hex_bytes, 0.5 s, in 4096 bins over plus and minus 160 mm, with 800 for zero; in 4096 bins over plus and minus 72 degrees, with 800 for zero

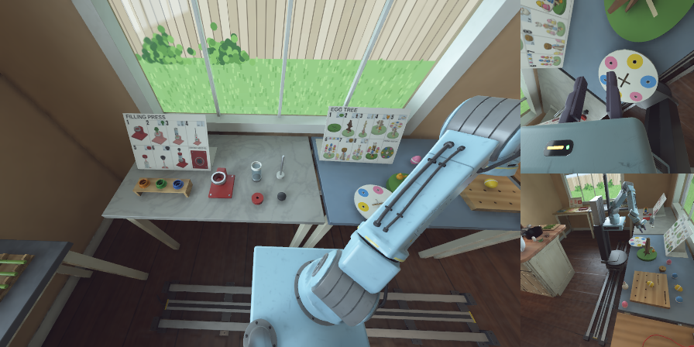R 667 548 418, -3 89 45, 61 37 -70, 30. Base. Head 2 53. Camera 776, 0 80 61, 100 0 0

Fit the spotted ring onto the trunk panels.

4289A085E8F790B99493B800800800800800
